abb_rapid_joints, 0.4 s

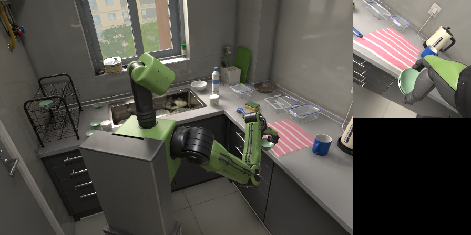R joints 27 29 98 -100 47, 554 -407 909, 0 0 -100, 59 -81 0, 71, tips 15 3 125, 24 89 125, 7 89 125, -10 42 56. Torso joints 679. Base. Camera -529 -356 1710, 79 34 -51, 34 -94 -8
MoveAbsJ [26.6,29.1,97.6,-100.1,46.6], vmax, fine, tool0;
g_MoveTo 71.2;
Set_thumb [15.1,3.0,124.6];
Set_index [24.4,89.5,125.3];
Set_middle [6.5,88.9,125.2];
Set_ring [-9.9,42.5,56.4];
Set_torso [679.2];
Set_base [0.0,0.0,0.0];

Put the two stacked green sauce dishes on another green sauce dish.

MoveAbsJ [26.7,29.2,97.6,-100.2,46.5], vmax, fine, tool0;
g_MoveTo 56.5;
Set_thumb [16.3,26.0,123.5];
Set_index [23.1,75.6,125.5];
Set_middle [6.4,78.9,124.3];
Set_ring [-9.8,41.7,57.1];
Set_base [-4.6,-0.4,13.2];
